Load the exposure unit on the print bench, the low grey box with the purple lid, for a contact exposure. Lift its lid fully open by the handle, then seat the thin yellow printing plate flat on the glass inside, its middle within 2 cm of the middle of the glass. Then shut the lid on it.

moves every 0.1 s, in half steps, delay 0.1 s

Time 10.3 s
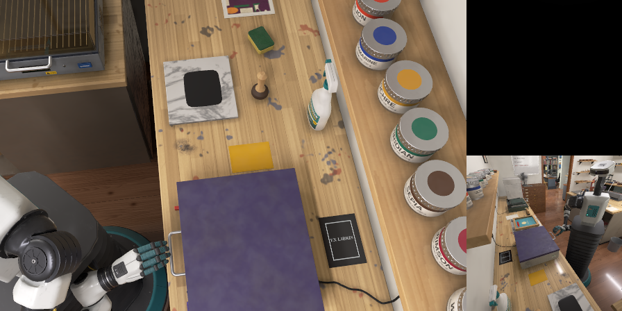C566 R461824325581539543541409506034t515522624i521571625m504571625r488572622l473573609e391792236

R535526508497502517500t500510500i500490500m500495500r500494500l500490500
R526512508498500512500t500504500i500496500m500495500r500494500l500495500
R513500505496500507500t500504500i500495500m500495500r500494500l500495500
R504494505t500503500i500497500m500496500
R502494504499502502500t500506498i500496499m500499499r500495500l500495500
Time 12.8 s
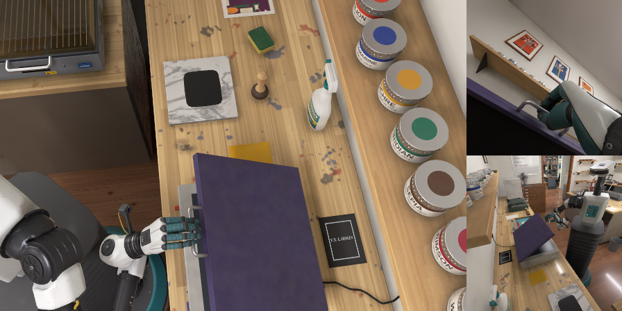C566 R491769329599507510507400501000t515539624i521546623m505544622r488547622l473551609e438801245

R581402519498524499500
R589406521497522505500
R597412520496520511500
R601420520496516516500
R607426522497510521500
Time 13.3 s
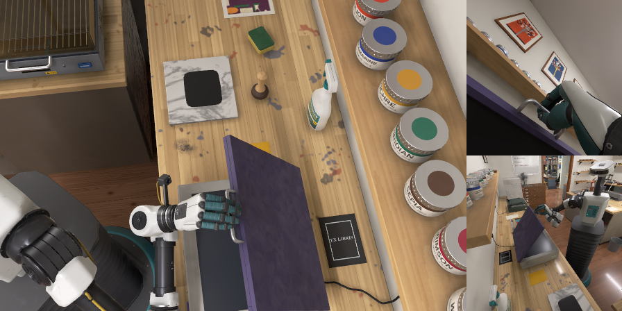C566 R516747332599514492514401502000t515540623i521547623m505545622r488547622l473551608e467793261

R612432522498506524500
R616440522497500526500
R618448523498494529500
R621456522499490527500
R623464522504484525500
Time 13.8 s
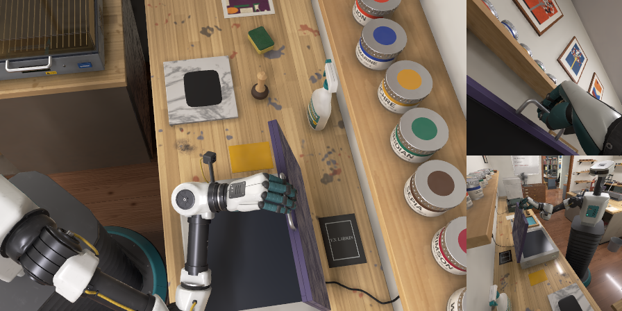C566 R543736336593535491536407505000t514540623i521547624m506545622r488547622l473551608e478786272

R623474519505480524500
R616484518507480520500
R597490516509482517500
R572494511507486511500
R538494506504492505500
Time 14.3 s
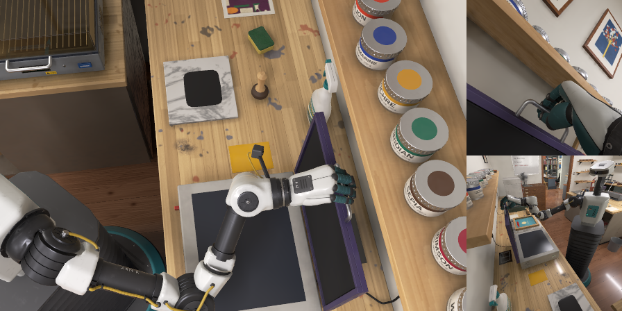C566 R572733340585553508552415507000t514540623i521547624m506545622r488547622l473552608e485785287

hold
hold
hold
R497494501500500500500t505535481l500500501
R493490501t504527487i499491495m499499499r500503500l499502501
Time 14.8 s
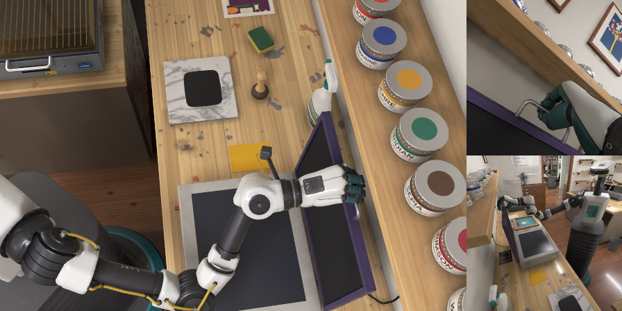C566 R575733341584553510553415507000t514540623i521547624m505545622r488547622l473551608e486784289

R490484501t502504497i500508500m499513502r500510500l499509501
R487482502t501496501i501510502m499513503r500510500
R486482501t500481501i500522502m499521503r500516500l500518500
Rt500481501i499519502r500517500
Rt500484499m500512500l500510499
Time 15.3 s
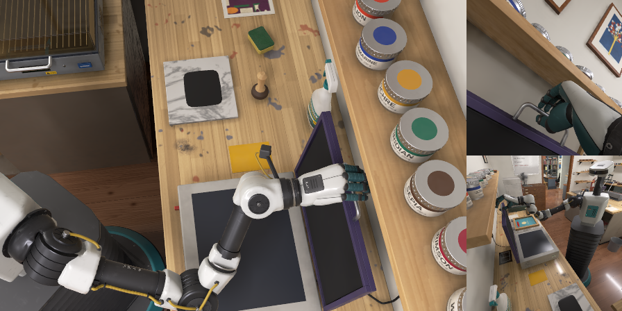C566 R574731341584553510553415507020t515528625i522563625m504563625r487562622l472567610e486783289

Rt500496500l500504499
Rt500502500l500502500
R495500502t500504500
R468498496498502503500t500503500
R435498493496504507500
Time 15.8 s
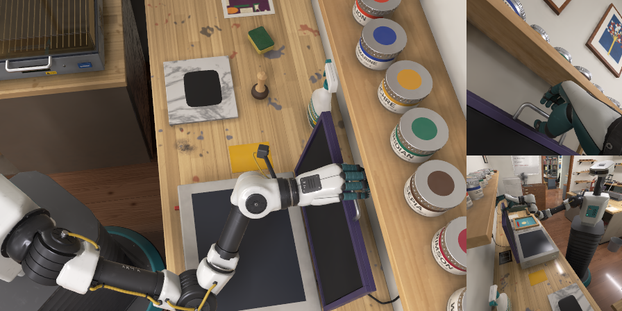C566 R573731341584554510553416507035t515521624i521571626m504571625r487572622l472574609e486783289

R406506509493500512500
R393522531490494517500t500494500i500506500m500506500r500506500l500506500
R405550550487488523500t500482500i500518500m500518500r500514500l500517499
R426574562487482527500t500472500i500528500m500527501r500525500l499525495
R448592563488480530500t500475499i500524499m500525500r500525500l500522493
